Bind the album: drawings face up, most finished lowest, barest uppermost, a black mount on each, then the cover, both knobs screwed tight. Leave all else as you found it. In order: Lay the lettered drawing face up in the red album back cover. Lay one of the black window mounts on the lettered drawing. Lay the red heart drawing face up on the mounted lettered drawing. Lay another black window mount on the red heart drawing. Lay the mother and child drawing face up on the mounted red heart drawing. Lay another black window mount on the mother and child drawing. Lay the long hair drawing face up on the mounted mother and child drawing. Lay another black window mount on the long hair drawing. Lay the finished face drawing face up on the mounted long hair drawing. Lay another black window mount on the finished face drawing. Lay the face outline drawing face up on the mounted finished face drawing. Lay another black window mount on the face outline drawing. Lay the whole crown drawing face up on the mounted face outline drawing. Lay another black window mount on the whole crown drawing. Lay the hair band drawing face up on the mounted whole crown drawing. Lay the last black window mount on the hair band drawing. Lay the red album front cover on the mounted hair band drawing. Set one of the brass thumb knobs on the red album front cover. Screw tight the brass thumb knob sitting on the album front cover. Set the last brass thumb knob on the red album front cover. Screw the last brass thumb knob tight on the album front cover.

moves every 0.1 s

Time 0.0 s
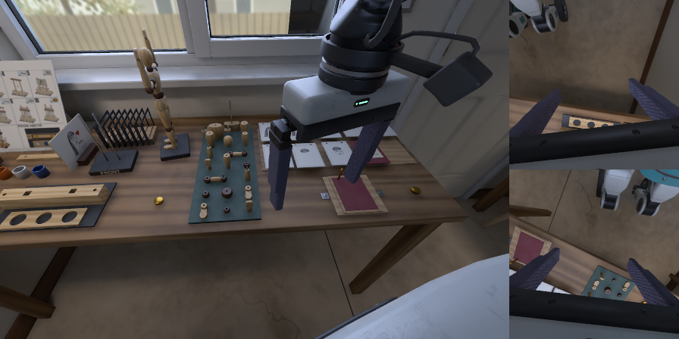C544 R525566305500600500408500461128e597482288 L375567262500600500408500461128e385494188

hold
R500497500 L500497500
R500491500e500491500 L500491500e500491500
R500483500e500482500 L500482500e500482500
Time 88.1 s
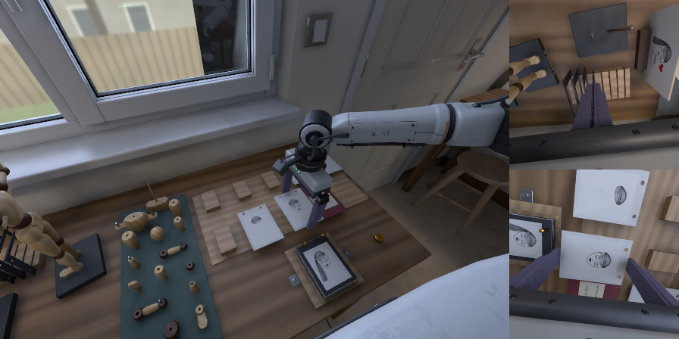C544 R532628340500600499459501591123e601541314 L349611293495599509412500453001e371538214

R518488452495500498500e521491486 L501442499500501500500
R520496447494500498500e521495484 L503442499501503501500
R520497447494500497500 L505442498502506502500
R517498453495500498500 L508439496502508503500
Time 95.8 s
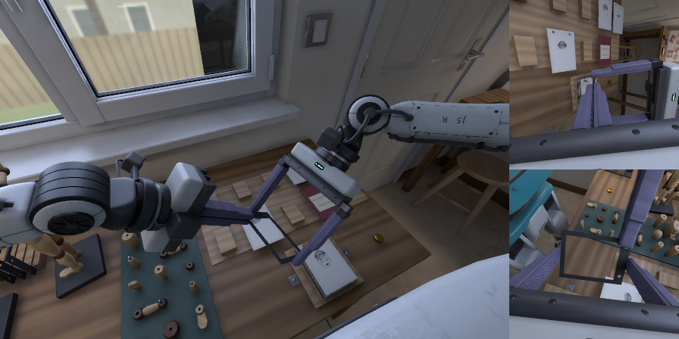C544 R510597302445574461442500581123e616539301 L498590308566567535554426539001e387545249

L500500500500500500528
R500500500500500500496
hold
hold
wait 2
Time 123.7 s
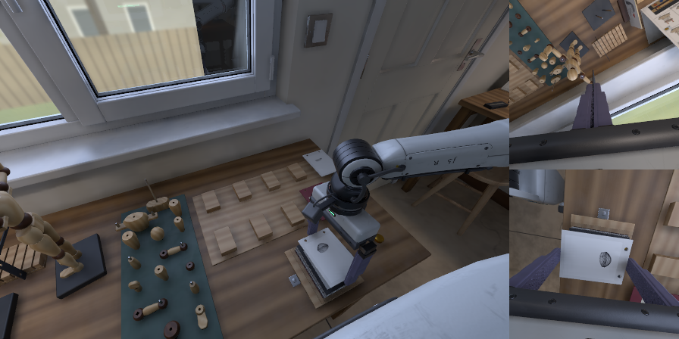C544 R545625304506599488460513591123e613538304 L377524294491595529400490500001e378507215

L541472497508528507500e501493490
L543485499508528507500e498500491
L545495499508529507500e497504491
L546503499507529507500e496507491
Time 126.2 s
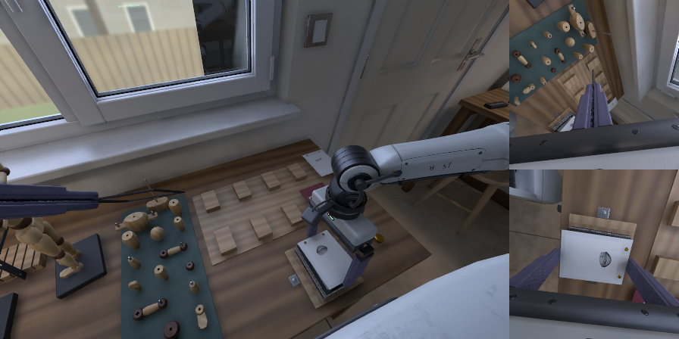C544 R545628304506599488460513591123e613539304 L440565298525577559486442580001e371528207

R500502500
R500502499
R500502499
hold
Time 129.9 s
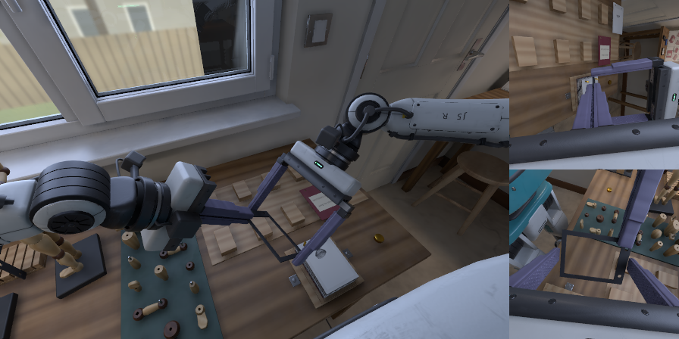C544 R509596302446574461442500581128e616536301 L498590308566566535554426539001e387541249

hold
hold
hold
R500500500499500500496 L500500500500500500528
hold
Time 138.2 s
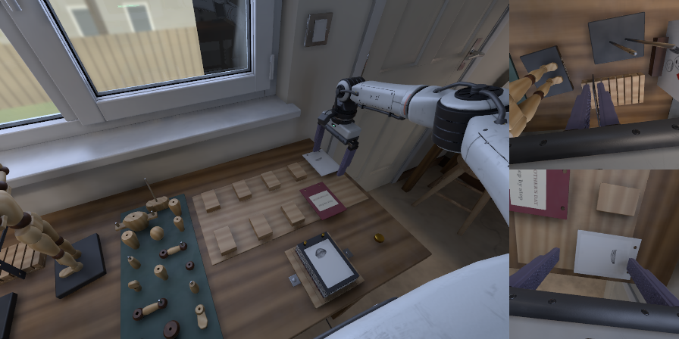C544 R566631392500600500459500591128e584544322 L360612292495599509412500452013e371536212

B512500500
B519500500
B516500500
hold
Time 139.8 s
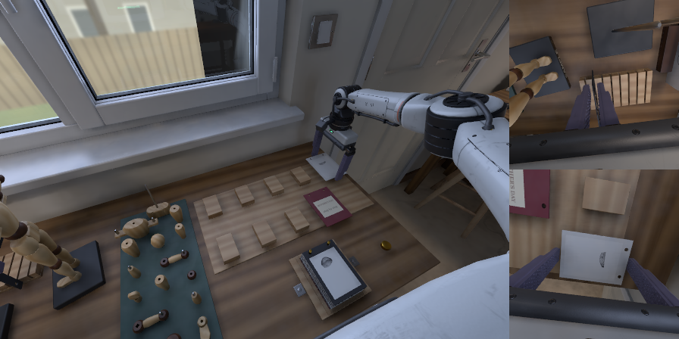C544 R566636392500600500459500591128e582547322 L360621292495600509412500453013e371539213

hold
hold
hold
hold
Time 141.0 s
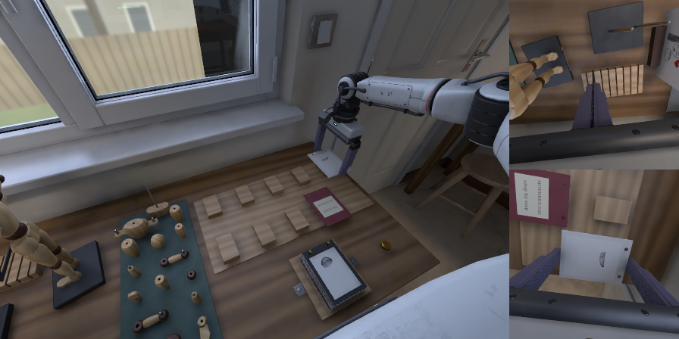C544 R564626386500600500459500591123e592539318 L360607292495599509412500452002e371535211

R487490445496500499500e535488481 L500443499500501500500
R486497440e530490481 L502442499501503501500e501482497
R484498439497500499500 L504441498502505502500
R485500437496501499500 L505440495502505502500
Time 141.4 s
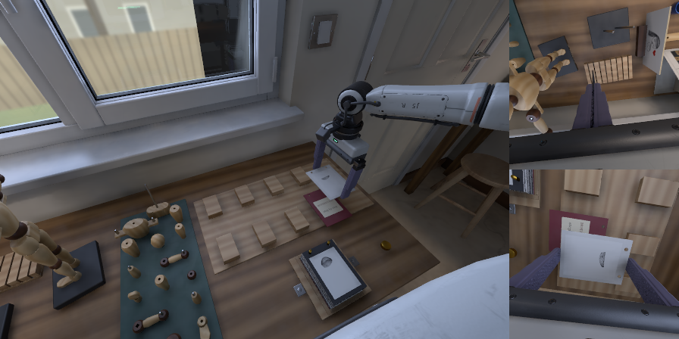C544 R558623358503600497459504591123e606535310 L361578291494599512410499457002e371527210

R484498438496500500500 L507435496502506502500
R485498438496500500500 L510434496502508503500
R485498438496500499500 L513433496503510504500e505478503
R485499438496500499500 L516438496504512504500e506476501
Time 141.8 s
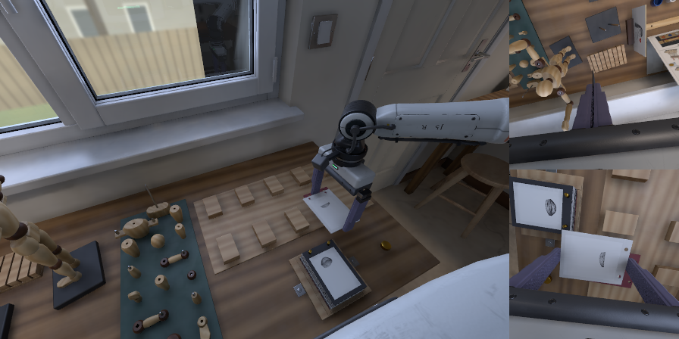C544 R551622331504600493459508591123e613536303 L366549289491598518405497469001e373519210

R485499439496500499500 L519443496504513505500
R486499444 L525446497505517505500e508477500
R488499451497500499500 L532448499506521506500e510472496
R492502464 L538456500507524507500e509476492
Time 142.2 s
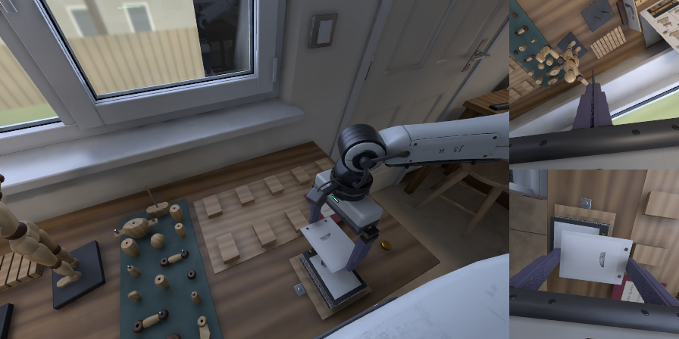C544 R546621308505599490459511591123e615536302 L378526288489595529401489496001e376508210

R495505479 L542467501507526508500e506485493
R497506490498500500500 L544481503507528507500e502494495
R498505497 L545491504507528507500
L546501505508528507500
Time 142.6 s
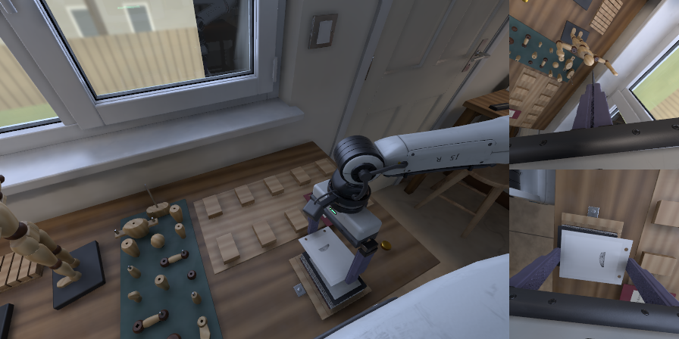C544 R545623304505599488459513590123e613537304 L398518290492590543410475535001e378504207

L546509506508529507500
L545517506507529506500
L545525507507528506500
L543533508508528506500
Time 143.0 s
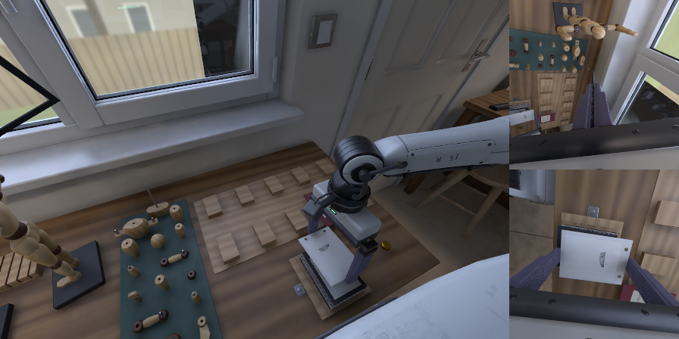C544 R545623304505599488459513590123e613537304 L418527292503584554435461565001e376509206

L541539508508528506500
L538547509507526506500
L535554509507524506500
L530557508506522505500e494522497
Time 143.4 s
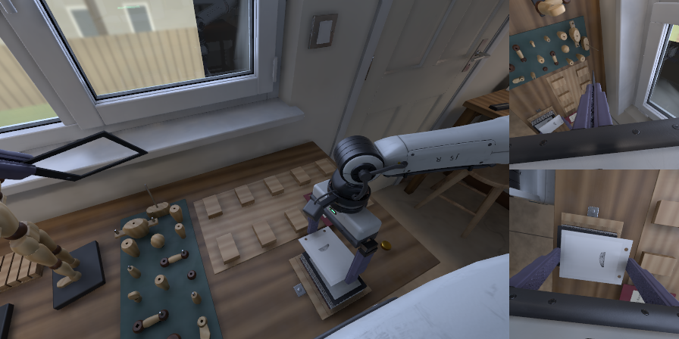C544 R545623304505599488459513590123e613537304 L432545296515579559464449578001e373518206

L524555507506520504500e496520497
L516542505504514503500
L509526503502507502500
L503512502501503501500
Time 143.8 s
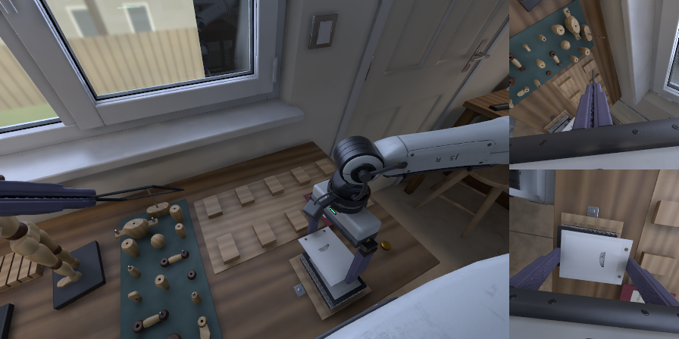C544 R545624304505599488459513590123e613537304 L440563298524577559484443581001e371525206

L500504501
hold
hold
hold
L500500500 B493500500
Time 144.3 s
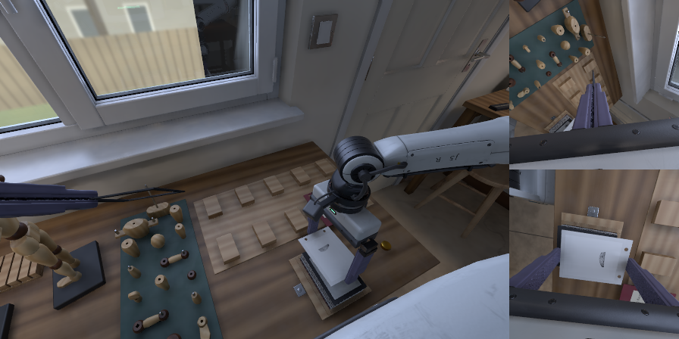C544 R545624304505599488459513590123e613537304 L440564298525577559485443581001e371526206

B484500500
R501499498501500500500 B480500500
B487500500
hold
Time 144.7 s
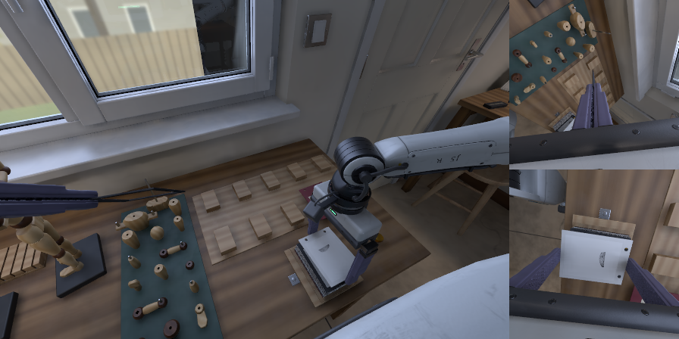C544 R545623304505599489459512591123e613537304 L440564298524576560485442580001e371526207

hold
hold
hold
hold
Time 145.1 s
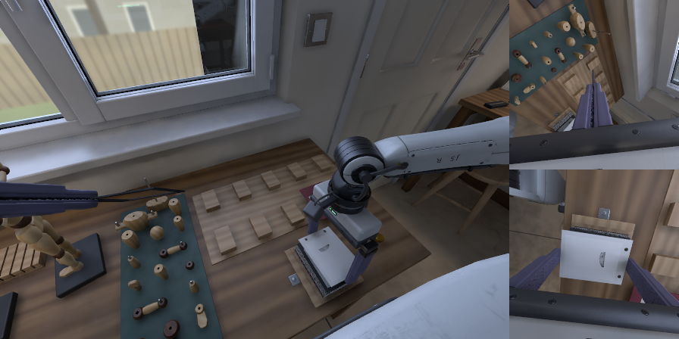C544 R545624304505599488459513590123e613537304 L440564298525577559485443581001e371526206

hold
R500503501
R500506501
R500508501
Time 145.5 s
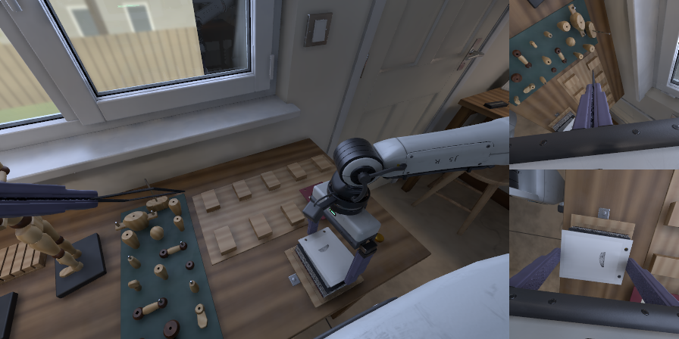C544 R545625304505599488459513590123e613537304 L440564298525577559485443581001e371526206

R499509501
R499507500
R500504499
R501503499
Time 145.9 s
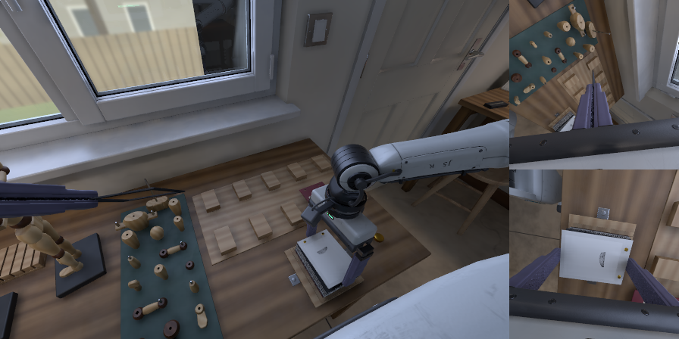C544 R545628304505599488459513590123e612538304 L440564298525577559485443581001e371526206

hold
R500501499
R500501499
hold
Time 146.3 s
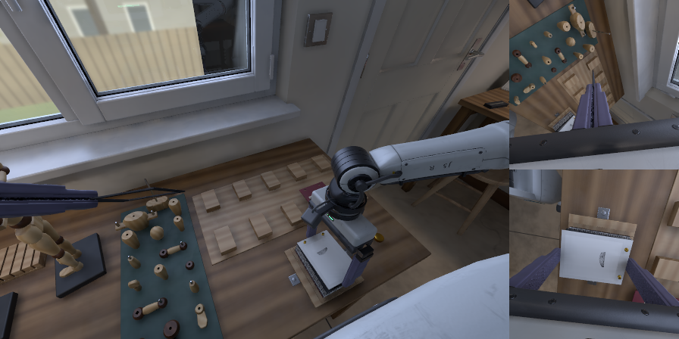C544 R545628304505599489459512591123e613539304 L440564298525577559485443581001e371526206

R500500499499500500500
hold
hold
R500503500504500502500
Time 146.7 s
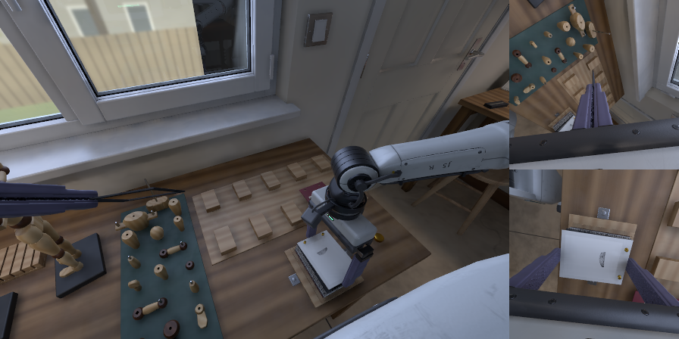C544 R545629304505599489459512590123e613539304 L440564298525577559485443581001e371526206

R500506500507500503500
R500506500508500504500
R500504500506500503510
R500502500503500502500
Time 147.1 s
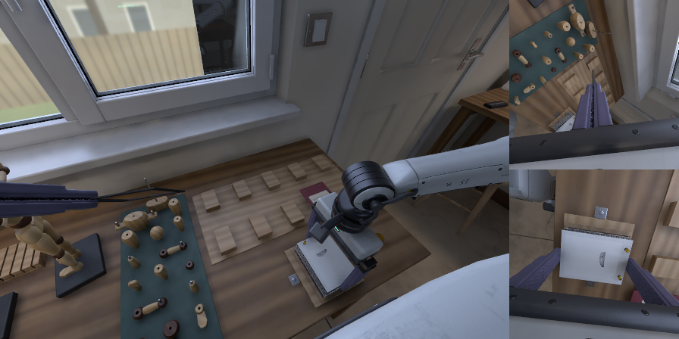C544 R545631304500600500459500591123e616540301 L440564298525577559485443581001e371526206

hold
R500500500500500500500
hold
hold
R500498501 L501500500
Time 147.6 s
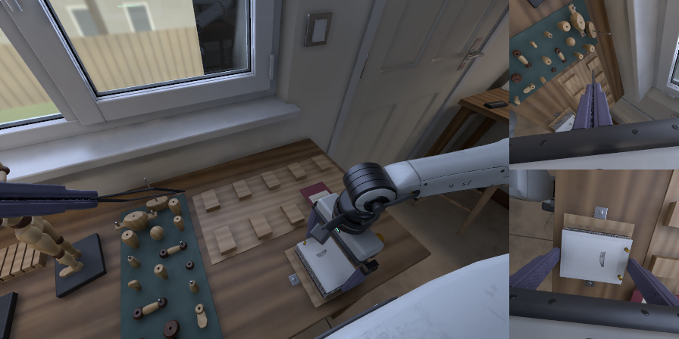C544 R545631304500600500459500591128e616540300 L440564298525577559485443581001e371526206

R498491501499500501500 L506503501501503500500
R494481501498499504500 L513507503502507501500
R484464502495497510500 L527514505504514502500
R476451503491495515500 L541520508507521502500
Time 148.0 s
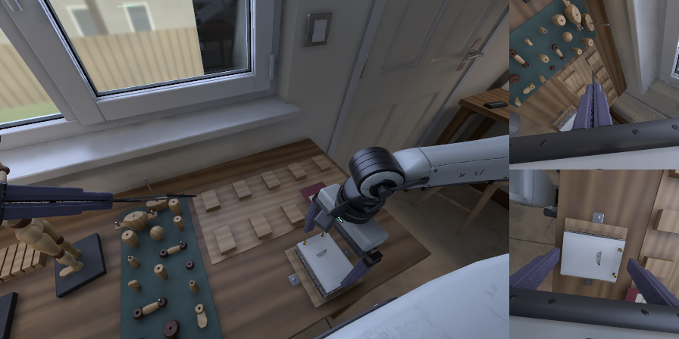C544 R543625304495600497458500591128e619538297 L444567299528576559492441580001e371527210

R470451504488494519500 L549524510508524502500
R467457504487494522500 L552524510508525502500e507510537
R467461505487494523500 L553524510508526502500e512508541
R467463504488494522500e497496503 L554523510508526502500e514512543
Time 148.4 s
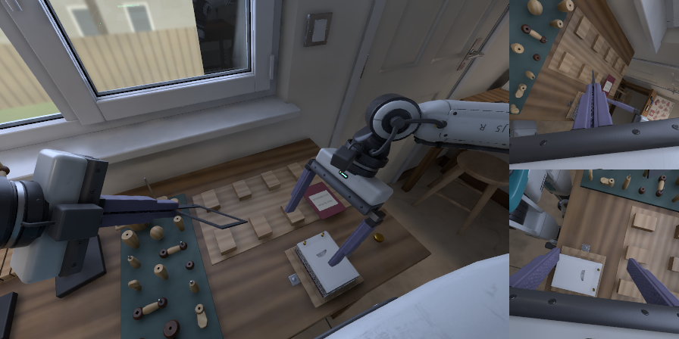C544 R528602306464590476448502586128e622536294 L469578304549570552526432568001e374531226

R467468501490494519500 L554523509508525502500e520513546
R469476498491495516500 L553522509508524502500e523513545
R476488495494497511500 L547519507507521502500
R483496494497499506500 L537514506506516501500
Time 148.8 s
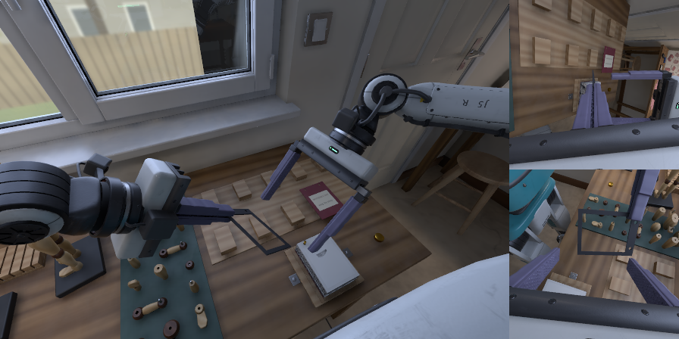C544 R516592306448577463442501581128e618535298 L489587307562568540547427549001e383536245

R489500495 L523509504504510501500
R495502497499500501500 L511504502502505501500
hold
hold
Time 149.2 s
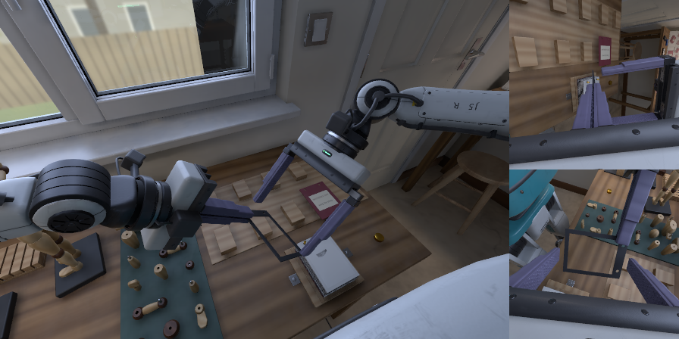C544 R512592304446574461441500581128e617535300 L498590309566567535555426539001e387538250

R500500500 L500500500
L500500500
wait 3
R499500500
hold
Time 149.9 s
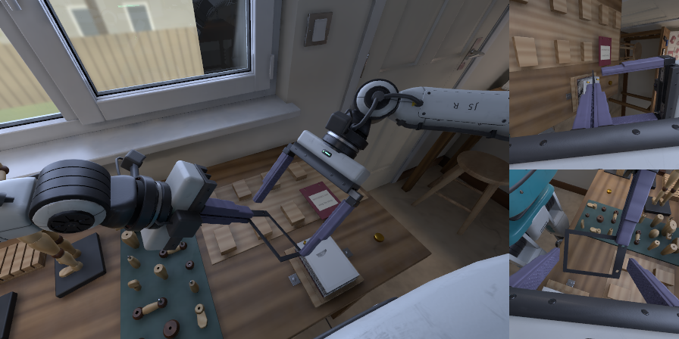C544 R512592304446574461442500581128e617535300 L498590309565567535555426539001e387538250

hold
hold
R497505498
R493510495
R492510495
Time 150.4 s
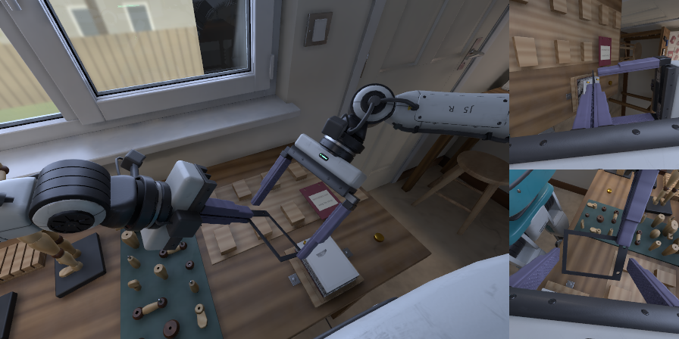C544 R511594303446574461442500581128e616536301 L498590309565567535555426539001e387538250

R495507497500500500492
R497503498
R499501499
hold
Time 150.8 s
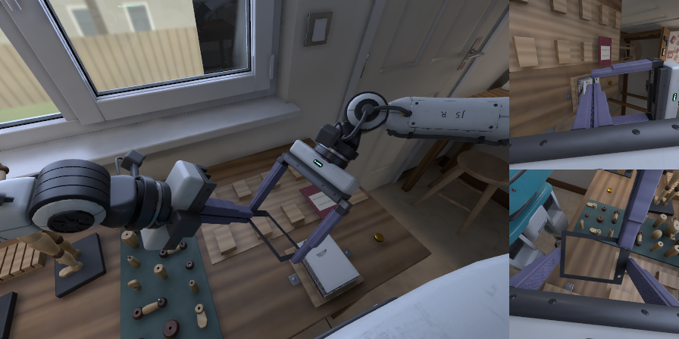C544 R509596302446574461442500581123e615536302 L498590309565567535555426539001e387538250

L500500500500500499528
hold
R500500500500500500496
hold
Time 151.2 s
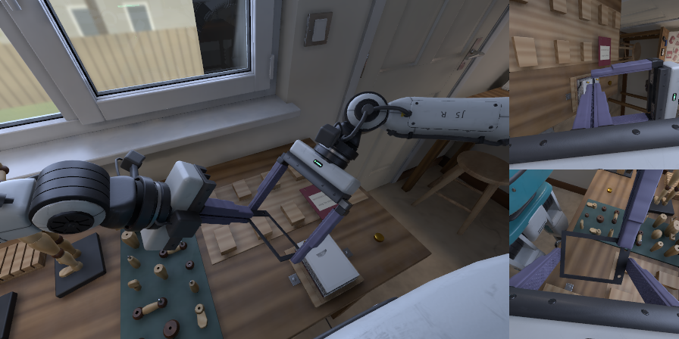C544 R509596302446574461442500581123e615536302 L498590309566566536554425539002e387538250

hold
hold
R502502501 L499499499
R511509503502500497500 L495495497
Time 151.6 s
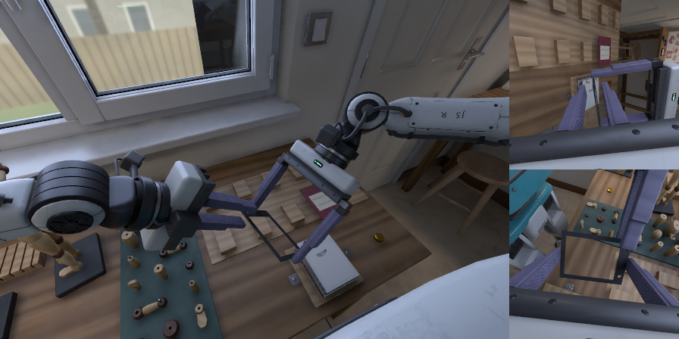C544 R509596302446574461442500581123e615536302 L498590309566566535554425539029e387538249

R521519506503501492500 L487490495499498500500
R533528505506504483500 L470483493497491500500
R543533503509505476500 L454477491495484499500
R546532501510505473500e500494500 L447477490493478497500e475485452
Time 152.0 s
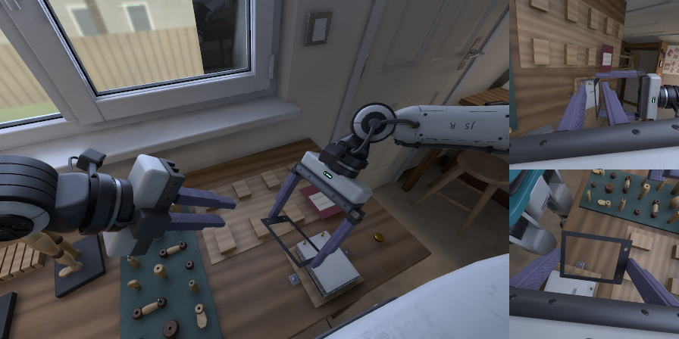C544 R523607304462588470446506584123e618536299 L485583306561567541548427549029e380534238

R545530500510506472500 L446480492492475497500e480484453
R541527500510505473500 L447481494491474497500
R536524500508504477500 L448481493491473497500
R525518500506503484500 L449480493491473498500
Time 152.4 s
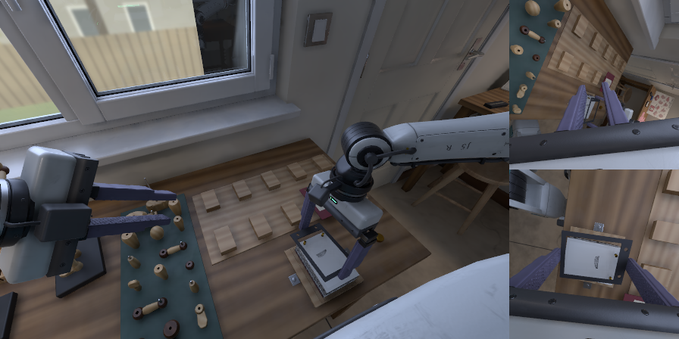C544 R541620304497599485456512589123e615535302 L462574302546570554520432571029e373529218

R515514500504502491500 L451480493492474498500
R507510500502501495500 L457482494492476498500
R502505500 L463484495493479498500
R500502500 L475489497495486499500
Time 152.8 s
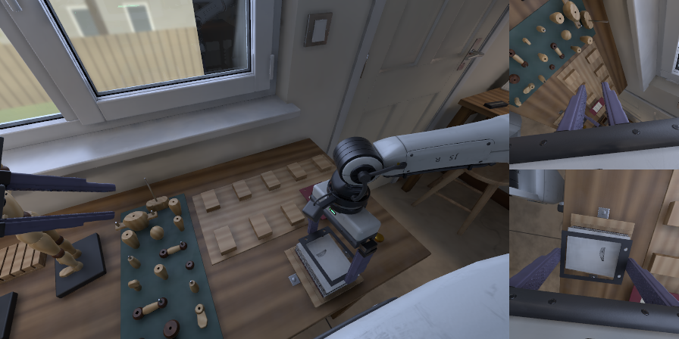C544 R545624305506599489460513591123e613536304 L445567299530575559494440580029e371526207

L488494499498493499500
L495498500499497500500
hold
hold
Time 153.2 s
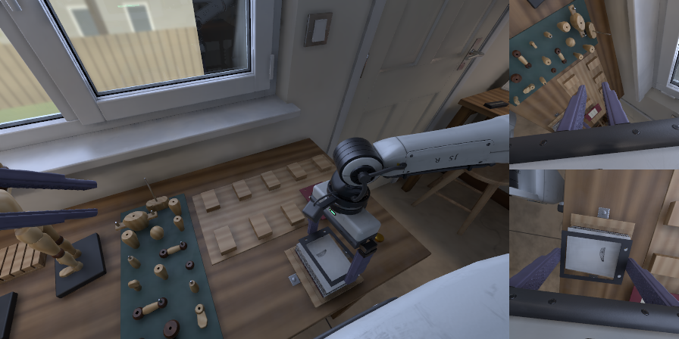C544 R545624305506599489459513591123e613536304 L440565299525577559485443581029e371526206

hold
R500501500
R499503499
R499506499
R499509500
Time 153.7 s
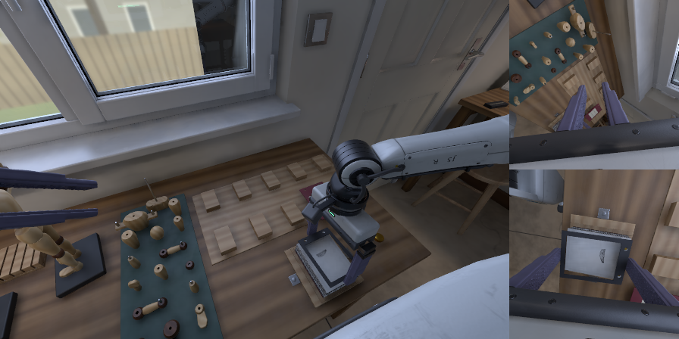C544 R545626304506599489459513591123e612537305 L440565299525577559485443581029e371526206

R500507501
R501504500
R501502499
R500502499
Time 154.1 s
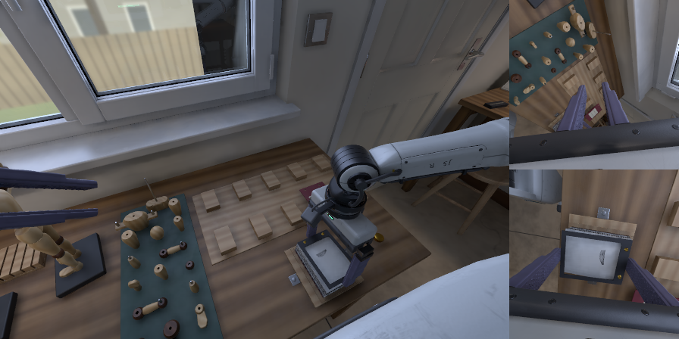C544 R545628304506599489459513591123e612537305 L440565299525577559485443581029e371526206

R500502499
R500501499499500500500
hold
hold
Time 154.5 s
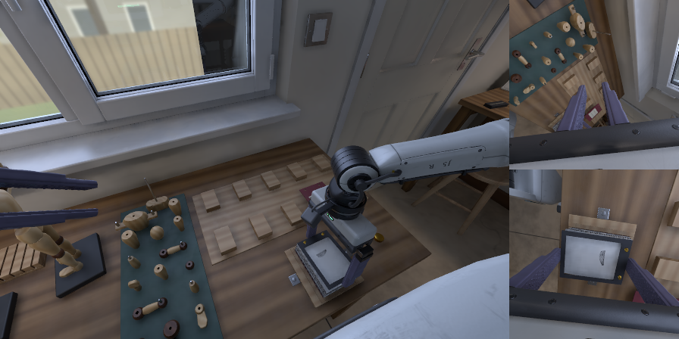C544 R545628304505599488460513591123e612538305 L440565299525577559485443581029e371526206

R500502500504500502500
R500505500507500503500
R500505500508500503500
R500503500506500503510
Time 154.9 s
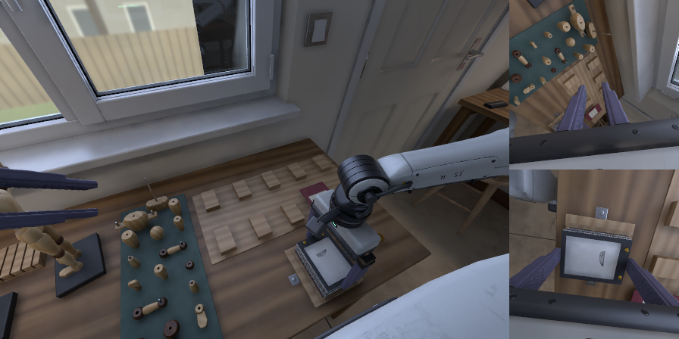C544 R545630304502600496459505591123e615539302 L440565299525577559485443581029e371526206

R500502500503500502500
hold
hold
R500498501
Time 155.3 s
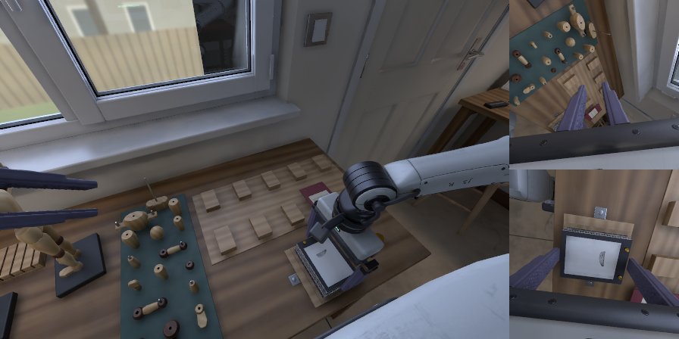C544 R545630304500600500459500591128e616539301 L440565299525577559485443581029e371526206

R501492507
R503487515
R506488531
R509492547
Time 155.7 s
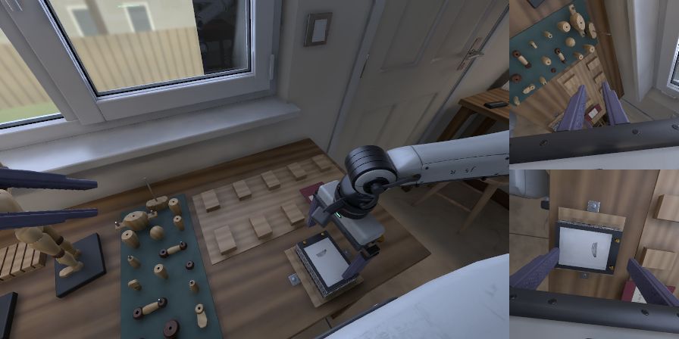C544 R546626312500600500459500591128e617538300 L440565299525577559485443581029e371526206

R510496554e496495504
R510499556e492493508
R511501557
R511502555501499500500
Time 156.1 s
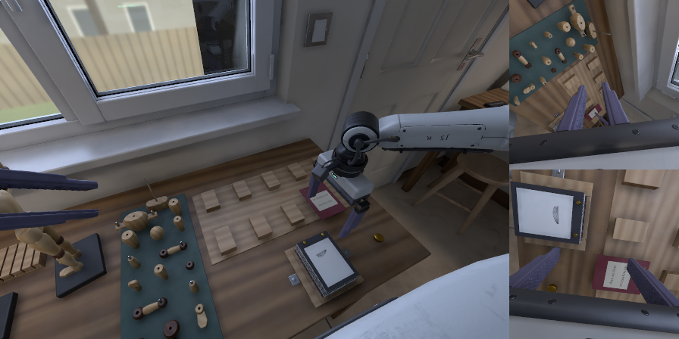C544 R551625336500600499459501591128e614536303 L440565299525577559485443581029e371526206

R509503547
R507506538
R505510526
R503513515
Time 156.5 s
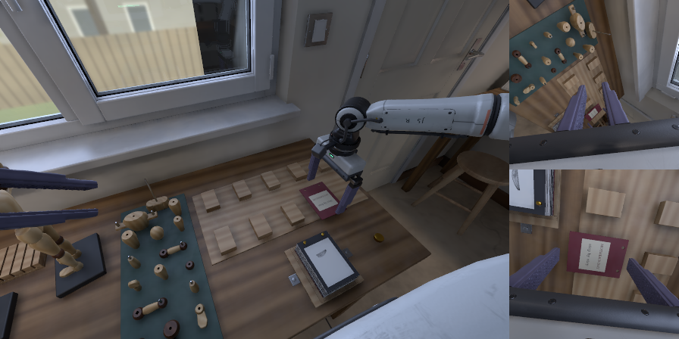C544 R554628353499600499458501591128e609536308 L440565299525577559485443581029e371526206

R502510507
R501506502
hold
hold
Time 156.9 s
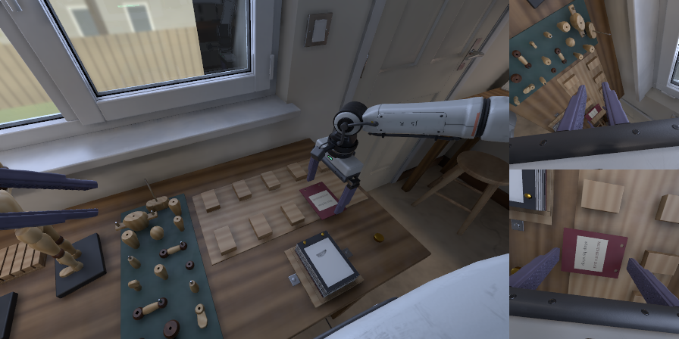C544 R554631354500600500458500591128e608537309 L440565299525577559485443581029e371526206

R500500500
hold
R500501500
R500507499
R500512498
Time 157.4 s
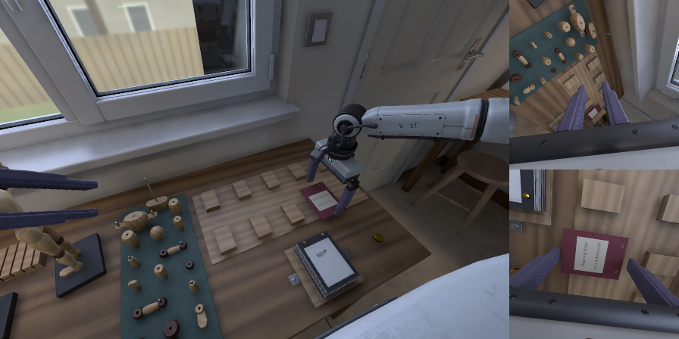C544 R554633354500600500459500591128e608538309 L440565299525577559485443581029e371526206

R500513498
R500510498500500500492
R500505499
hold
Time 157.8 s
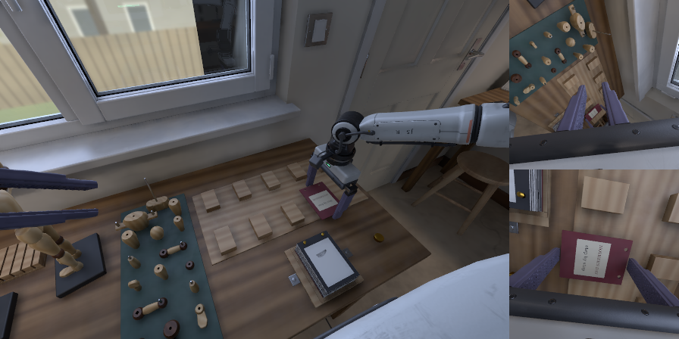C544 R554636354500600500459500591123e607539309 L440565299525577559485443581029e371526206

hold
R500499500
R500491500
R499482497500500499496
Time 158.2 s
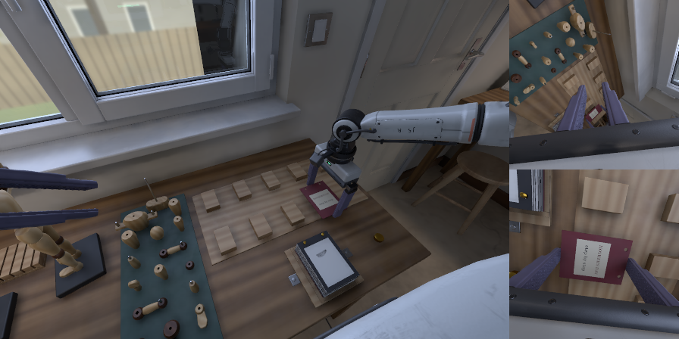C544 R554634353500600500459500591123e608539309 L440565299525577559485443581029e371526206

R497473484499500499500
R494468469498501499500
R491477454496500499500e511491489
R489490443495500498500
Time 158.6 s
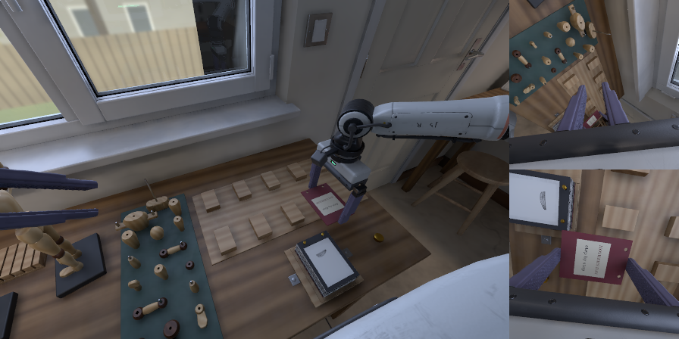C544 R551623338502600497459503591123e612535305 L440565299525577559485443581029e371526206

R488496438495500498500
R488497438495500498500
R489498443495500498500
R490500451495500499500
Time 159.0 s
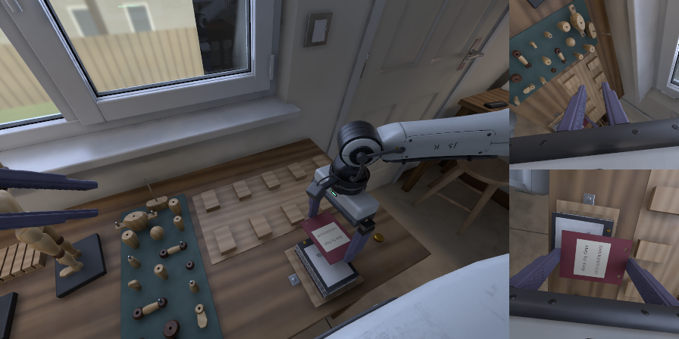C544 R547622315504600492459509591123e614536303 L440565299525577559485443581029e371526206

R493503466496500499500
R496505480
R498505490
R499504496499500500500
